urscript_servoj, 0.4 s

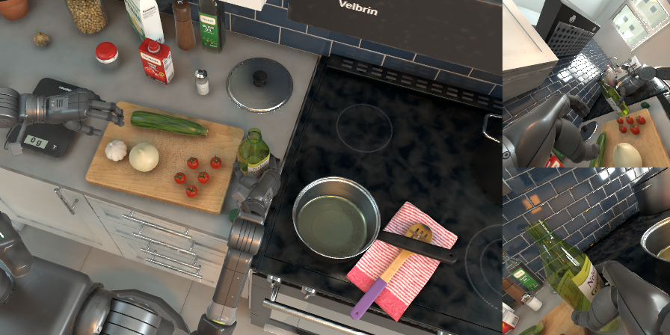R joints 4 19 15 122 32 -53 67, 511 -296 78, 67 65 -37, 71 -71 4, 58, tips 17 10 124, 20 82 125, 3 84 125, -12 86 122, -28 86 110. L joints 84 55 -76 123 84 -24 6, 429 22 205, 26 -56 -79, -34 71 -62, 59, tips 15 -10 124, 24 -84 125, 7 -84 125, -10 -40 66, -21 -39 60. Torso joints 308. Camera -83 -481 1290, 43 13 -90, 32 -95 1
servoj([0.0697, 0.3337, 0.2550, 2.1253, 0.5540, -0.9229, 1.1691]) # right
rq_move(101) # right
set_thumb([0.017, 0.010, 0.124]) # right
set_index([0.020, 0.082, 0.125]) # right
set_middle([0.003, 0.084, 0.125]) # right
set_ring([-0.012, 0.086, 0.122]) # right
set_little([-0.028, 0.086, 0.110]) # right
servoj([1.4645, 0.9586, -1.3303, 2.1418, 1.4681, -0.4127, 0.1126]) # left
rq_move(98) # left
set_thumb([0.015, -0.010, 0.124]) # left
set_index([0.024, -0.084, 0.125]) # left
set_middle([0.007, -0.084, 0.125]) # left
set_ring([-0.010, -0.040, 0.066]) # left
set_little([-0.021, -0.039, 0.060]) # left
set_torso([0.308])

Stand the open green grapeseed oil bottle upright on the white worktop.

servoj([0.0708, 0.3340, 0.2546, 2.1240, 0.5545, -0.9223, 1.1689]) # right
rq_move(95) # right
set_thumb([0.017, 0.009, 0.124]) # right
set_index([0.020, 0.084, 0.125]) # right
set_middle([0.003, 0.086, 0.125]) # right
set_ring([-0.012, 0.087, 0.122]) # right
set_little([-0.028, 0.087, 0.110]) # right
rq_move(99) # left
set_little([-0.021, -0.039, 0.059]) # left
